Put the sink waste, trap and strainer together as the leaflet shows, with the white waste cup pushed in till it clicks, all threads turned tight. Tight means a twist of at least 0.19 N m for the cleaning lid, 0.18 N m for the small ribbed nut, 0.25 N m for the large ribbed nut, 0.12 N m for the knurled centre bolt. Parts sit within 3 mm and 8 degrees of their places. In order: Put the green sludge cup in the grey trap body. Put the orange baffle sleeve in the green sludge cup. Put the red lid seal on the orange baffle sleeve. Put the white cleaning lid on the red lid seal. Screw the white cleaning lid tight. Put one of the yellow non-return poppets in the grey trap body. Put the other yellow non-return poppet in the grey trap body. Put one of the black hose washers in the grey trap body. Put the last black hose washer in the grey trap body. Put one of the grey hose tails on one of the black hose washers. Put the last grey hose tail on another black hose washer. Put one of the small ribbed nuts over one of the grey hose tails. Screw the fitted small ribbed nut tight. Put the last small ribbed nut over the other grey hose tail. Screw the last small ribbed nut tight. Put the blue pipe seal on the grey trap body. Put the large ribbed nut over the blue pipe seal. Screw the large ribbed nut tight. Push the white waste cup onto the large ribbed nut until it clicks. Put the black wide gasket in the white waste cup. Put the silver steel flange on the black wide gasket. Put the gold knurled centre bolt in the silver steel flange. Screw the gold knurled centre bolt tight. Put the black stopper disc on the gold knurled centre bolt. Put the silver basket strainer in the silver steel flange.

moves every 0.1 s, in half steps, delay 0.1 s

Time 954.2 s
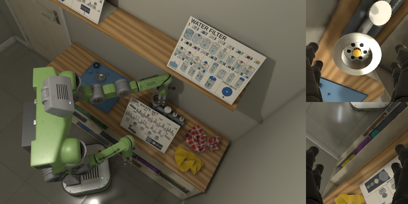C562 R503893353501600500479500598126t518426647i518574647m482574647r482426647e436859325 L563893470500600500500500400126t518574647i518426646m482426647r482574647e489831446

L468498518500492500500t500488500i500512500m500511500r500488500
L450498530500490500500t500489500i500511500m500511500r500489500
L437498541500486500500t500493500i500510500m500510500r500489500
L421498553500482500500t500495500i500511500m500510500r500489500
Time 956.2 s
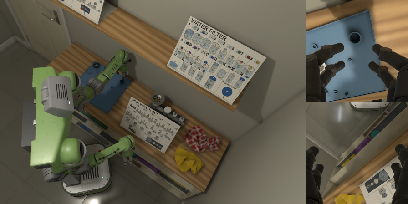C562 R503893354501600500479500598126t518426647i518574647m482574647r482426647e436859325 L479909527501600499571499429049t518533647i518468647m482468647r482532647e439857462

L411530559501476502500
L412532557502476501500
L412532557502476501500
L412532557502476501500
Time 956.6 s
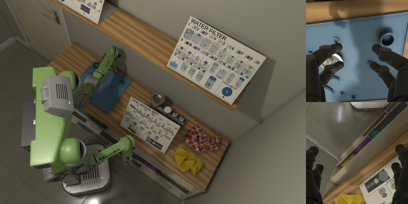C562 R503893354501600500479500598126t518426647i518574647m482574647r482426647e437859325 L461916540500600499582499443050t518533647i518467647m482468647r482533647e433858469

L411530559502474501500
L411532559502474501500
L412530557502476501500
L417528554502476501500
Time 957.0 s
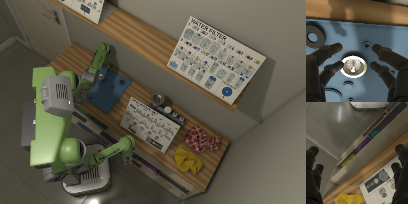C562 R503893354501600500479500598126t518426647i518574647m482574647r482426647e437859325 L442924553500600499592500460050t518533647i518467647m482468647r482533647e426857479

L424526550502478501500
L437522541504482501500
L452516530504486501500
L468510520502490501500
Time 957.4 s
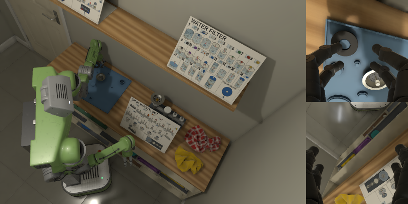C562 R503893354501600500479500598126t518426647i518574647m482574647r482426647e437859325 L427930563500600499597500474050t518533647i518467647m482468647r482533647e421853489

L478504513502492499500
hold
L496498501
hold
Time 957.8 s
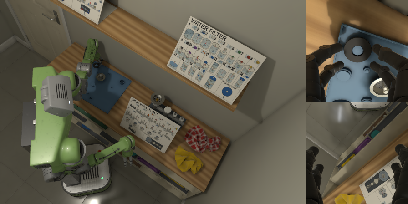C562 R503893354501600500479500598126t518426647i518574647m482574647r482426647e437859325 L423931566500600500598500479050t518533647i518467647m482468647r482533647e419851491

hold
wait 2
L501498496
hold
hold
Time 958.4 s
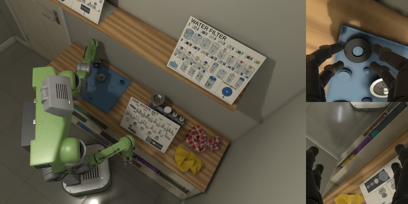C562 R503893354501600500479500598126t518426647i518574647m482574647r482426647e437859325 L423931566500600500598500478050t518533647i518467647m482468647r482533647e419851491

hold
L499502496
L500506494
L500512494499500502500
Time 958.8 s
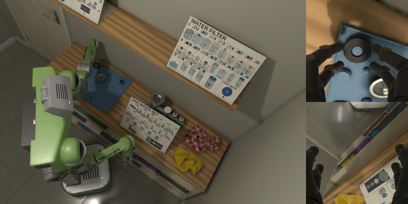C562 R503893354501600500479500598126t518426647i518574647m482574647r482426647e437859325 L423932566500600500598500478050t518533647i518467647m482468647r482533647e419852490

L499516496
L499514498500500500500
L499510498
L499506498
